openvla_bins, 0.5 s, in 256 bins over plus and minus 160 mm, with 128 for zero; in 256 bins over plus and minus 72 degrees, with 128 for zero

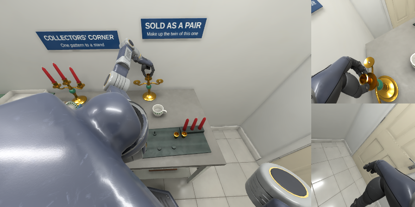R 495 435 235, 0 69 72, 82 -41 40, 96, tips 15 -12 123, 21 106 124, 4 106 125, -13 107 122, -28 104 102. L -55 -209 822, 0 69 73, -95 24 -22, 22, tips 14 -28 124, 24 -65 125, 6 -65 125, -10 -42 56, -22 -42 51. Base. Head 55 46. Camera 663, 0 -69 -72

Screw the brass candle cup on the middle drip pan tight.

128 128 128 128 128 128 255 128 128 128 128 128 128 128 128 128 128 128 128 128 128 128 127 129 128 127 118 119 65 127 139 130 129 120 129 128 122 130 128 128 128 128 128 128 128 128 128 128 128
